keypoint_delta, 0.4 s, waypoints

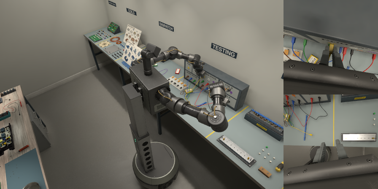R 465 1088 1030, 25 90 34, 72 6 -69, 30. L 496 1295 1651, 37 90 25, 56 0 -83, 11. Base. Camera 1499, -8 66 74, 99 12 0

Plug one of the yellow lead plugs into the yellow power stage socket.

R502501501500500499500500499 L508501505500496510512497492 B500500500
